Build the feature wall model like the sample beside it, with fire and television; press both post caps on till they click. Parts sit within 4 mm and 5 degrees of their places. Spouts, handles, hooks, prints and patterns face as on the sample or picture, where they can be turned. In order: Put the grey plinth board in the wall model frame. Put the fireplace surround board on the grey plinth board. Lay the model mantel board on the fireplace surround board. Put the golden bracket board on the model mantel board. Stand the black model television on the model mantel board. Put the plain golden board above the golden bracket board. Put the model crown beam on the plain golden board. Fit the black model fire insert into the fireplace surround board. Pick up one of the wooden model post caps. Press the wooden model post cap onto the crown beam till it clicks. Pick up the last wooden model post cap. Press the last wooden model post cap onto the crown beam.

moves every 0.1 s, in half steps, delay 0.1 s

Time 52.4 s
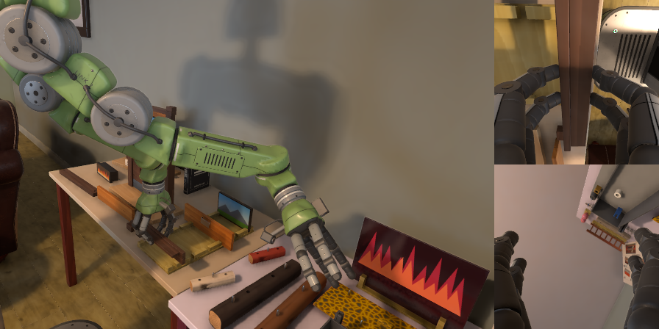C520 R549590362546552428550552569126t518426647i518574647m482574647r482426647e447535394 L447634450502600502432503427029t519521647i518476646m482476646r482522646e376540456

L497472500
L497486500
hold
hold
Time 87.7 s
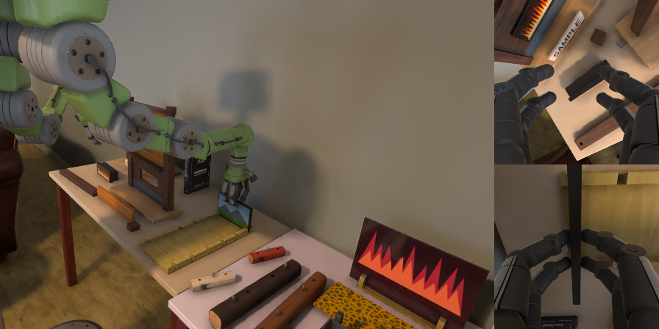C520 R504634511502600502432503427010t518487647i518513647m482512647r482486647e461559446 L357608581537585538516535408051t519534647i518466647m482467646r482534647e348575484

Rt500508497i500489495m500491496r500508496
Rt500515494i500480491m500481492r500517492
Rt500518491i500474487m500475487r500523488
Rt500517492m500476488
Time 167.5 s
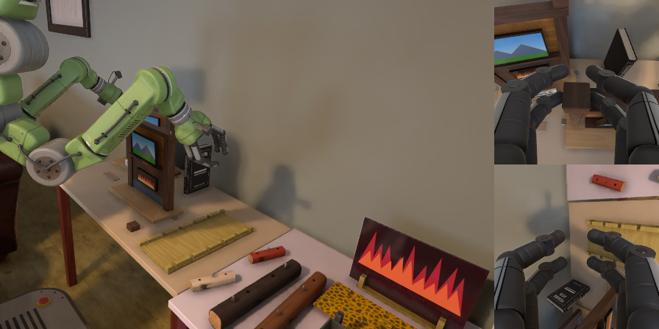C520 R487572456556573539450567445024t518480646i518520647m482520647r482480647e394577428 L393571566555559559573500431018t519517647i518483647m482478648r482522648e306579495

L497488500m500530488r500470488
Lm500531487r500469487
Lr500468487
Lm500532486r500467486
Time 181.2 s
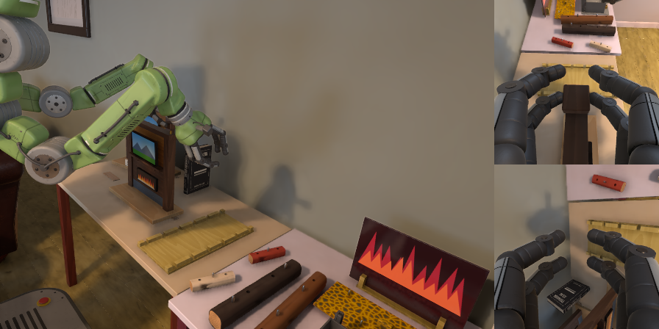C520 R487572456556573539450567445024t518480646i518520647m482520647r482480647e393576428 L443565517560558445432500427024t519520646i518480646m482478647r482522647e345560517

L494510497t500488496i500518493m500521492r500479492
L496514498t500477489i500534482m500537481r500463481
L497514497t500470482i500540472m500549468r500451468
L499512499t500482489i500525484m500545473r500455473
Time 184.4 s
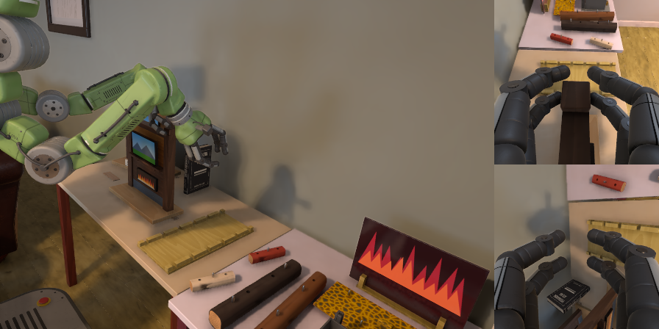C520 R487572456556573539450567445024t518480646i518520647m482520647r482480647e393576428 L443572517560558444432500427015t518517644i518486644m482477647r482522646e343564516

Lt500475485i500533476m500550467r500451468
L497498500t500486492i500519488m500545474r500457475
L497494500t500493496i500510495m500537481r500464482
L497490500t500499500i500502500m500529488r500473489
Lt500506502i500494503m500519493r500482494
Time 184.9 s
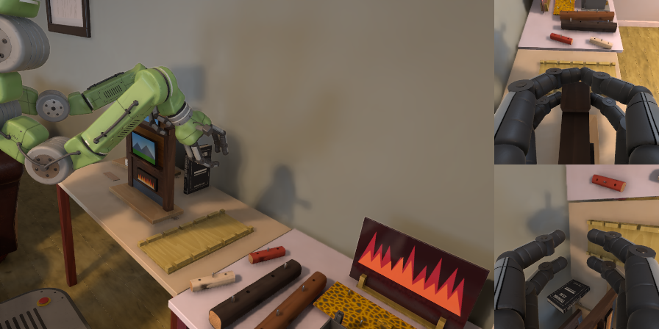C520 R487572456556573539450567445024t518480646i518520647m482520647r482480647e393576428 L443572517560558444432500427000t518508640i518498638m482478647r482521646e343564516

Lt500512504i500484507m500509498r500492498
Lt500512504i500484506m500507498r500494498
Lt500505502i500492503m500510497r500491497
L497494497m500510497r500491497
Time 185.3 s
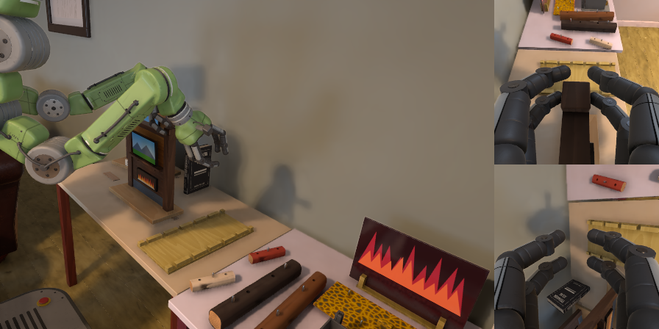C520 R487572456556573539450567445024t518480646i518520647m482520647r482480647e393576428 L443572517560558444432500427021t518520645i518484645m482477647r482522647e343564516

Lm500508498r500492498
Lt500500501i500500501r500494499
Li500499501m500507498
Lm500506498r500495498
Lr500495498
hold
Li500499500
Lt500499500r500496499
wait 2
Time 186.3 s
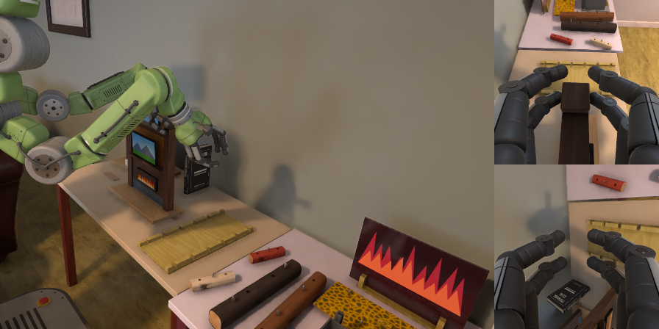C520 R487572456556573539450567445024t518480646i518520647m482520647r482480647e393575428 L443572517560558444432500427021t518519646i518482646m482476647r482522647e343564516

hold
Lm500506498
hold
Lm500506499
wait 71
Rt500497500i500503500m500503500r500497500 Lt500501500m500505498
Rt500491500i500509500m500509500r500491500 L497498500t500503501i500497501m500503499r500499500
Rt500486500i500514500m500514500r500486500 Lt500507501i500492501m500498499r500503500
Rt500483500i500517500m500517500r500483500 Lt500509501i500490501m500496500r500506500
Rt500483500i500518500m500518500r500482500 Lm500496499r500506499
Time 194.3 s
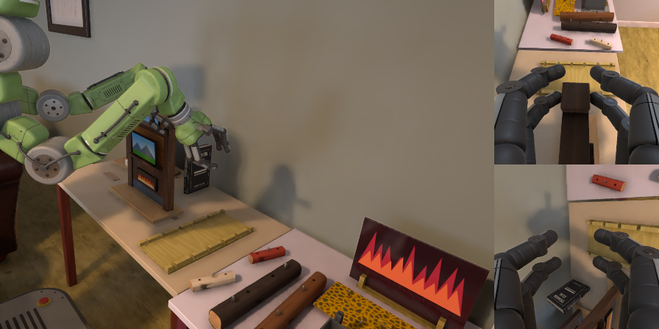C520 R487572456556573539450567445046t518469647i518530647m482530647r482470647e393575428 L443572517560558444432500427030t518524647i518478646m482475647r482524647e343564516

Rt500484500i500518500m500518500r500482500 Lt500501500i500498500m500499500r500502500
Rt500489500m500512500 L494492503t500504500i500494500m500495500r500505500
L490478507t500509500i500490500m500491500r500509500
L484460512i500491500
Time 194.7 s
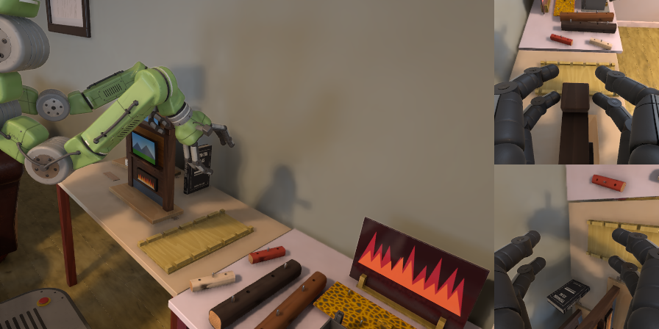C520 R487572456556573539450567445083t518450647i518549647m482549647r482451647e393576428 L442570517560558444432500427043t518530647i518471647m482470647r482530647e343564516

L477448514
L465446498
L452450479t500502500i500498500m500497500r500502500e479496490
L447462462t500507500i500492500m500492500r500508500e471506478
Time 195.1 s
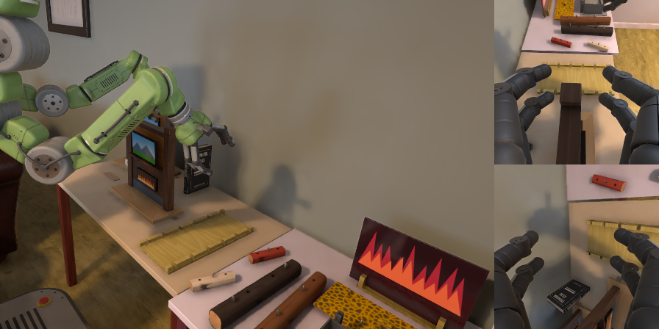C520 R487572456556573539450567445085t518449647i518550647m482550647r482450647e393576428 L437560518560558445432500426057t518537647i518463647m482464647r482537647e342560517

L448478450t500513500i500487500m500487500r500513500e465512472
L455488449t500516500i500483500m500484500r500517500e468514472
L463490458t500514500i500485500m500485500r500515500
L474492472
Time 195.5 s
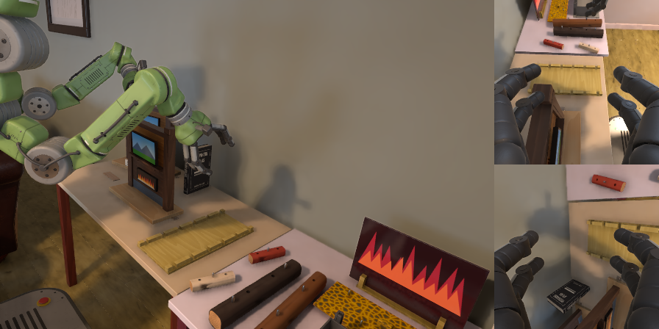C520 R487572456556573539450567445085t518449647i518551647m482550647r482449647e393576428 L427556509560558445433500426087t518552647i518449647m482449647r482551647e334562512

L484496483
L490498490
hold
hold
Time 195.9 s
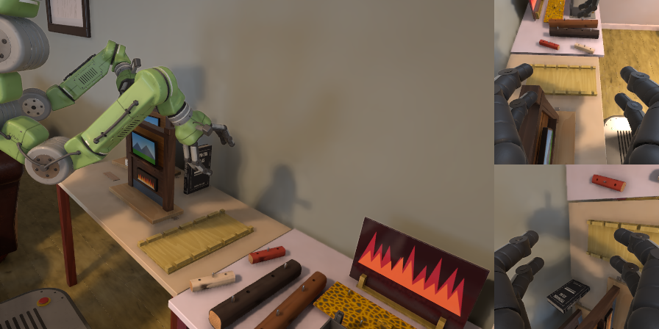C520 R487572456556573539450567445085t518449647i518551647m482550647r482449647e393576428 L424555506560558445432500426099t518557647i518442647m482442647r482558647e331563510

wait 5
R496498501
hold
hold
hold
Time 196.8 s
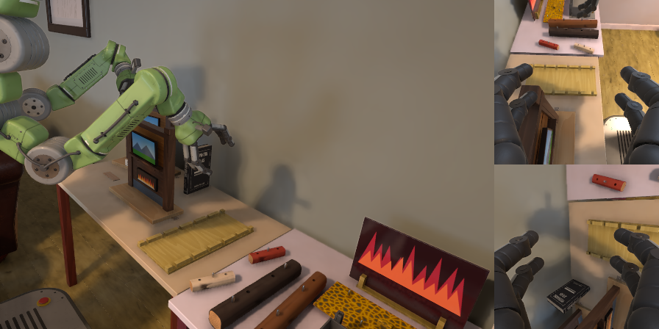C520 R487572456556573539450567445085t518449647i518551647m482550647r482449647e393576428 L424555506560558444432500427099t518558647i518442647m482442647r482558647e331563510

hold
hold
hold
hold
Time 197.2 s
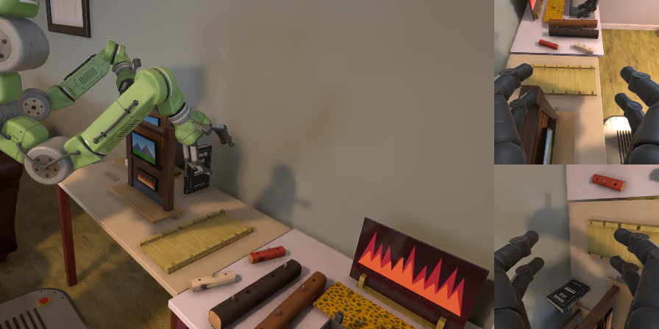C520 R487572456556573539450567445085t518449647i518551647m482550647r482449647e393576428 L424555506560558444432500427099t518558647i518442647m482442647r482558647e331563510

hold
hold
hold
hold
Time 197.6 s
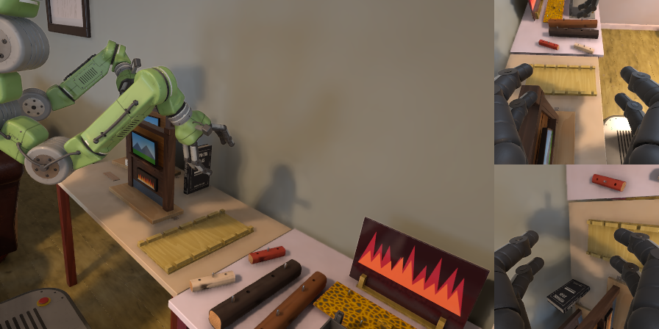C520 R487572456556573539450567445085t518449647i518551647m482550647r482449647e393576428 L424555506560558444432500427099t518558647i518442647m482442647r482558647e331563510

done
